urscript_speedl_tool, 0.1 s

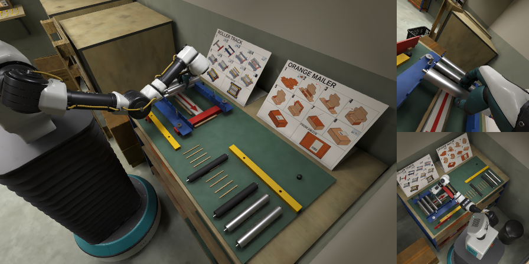R -118 617 926, -12 98 18, -56 -22 80, 21, tips 16 28 124, 24 64 126, 6 65 125, -10 43 56, -22 42 50. Base. Camera 757, -5 73 68, 100 6 0

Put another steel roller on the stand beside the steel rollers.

speedl(in_tool([-0.002, -0.007, 0.000, 0.00, 0.00, 0.00]), a=5)
rq_move(238)
set_thumb([0.000, 0.000, 0.000])
set_index([0.000, 0.000, 0.000])
set_middle([0.000, 0.000, 0.000])
set_ring([0.000, 0.000, 0.000])
set_little([0.000, 0.000, 0.000])
set_base([0.012, 0.067, 0.01])
